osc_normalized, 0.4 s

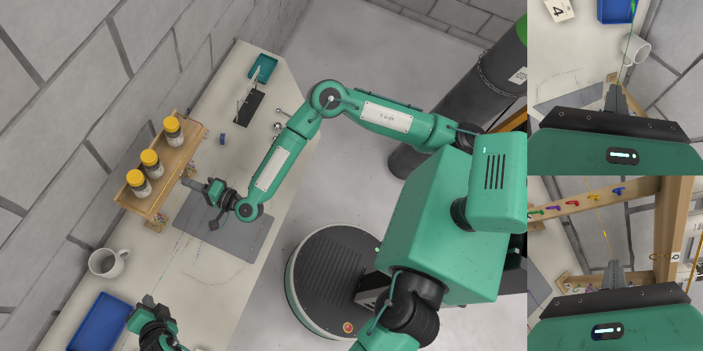R 724 168 1055, 99 4 -13, 13 0 99, 0. L 635 496 1058, 57 -37 -74, 80 3 60, 0. Base. Camera 425 449 2044, 10 -38 -92, -89 -45 9

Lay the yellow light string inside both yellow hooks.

[0.011, 0.003, 0.027, -0.001, -0.032, 0.002, 0.95, 0.000, 0.000, 0.000, 0.000, 0.000, 0.000, 0.95, 0.000, 0.000, 0.000]
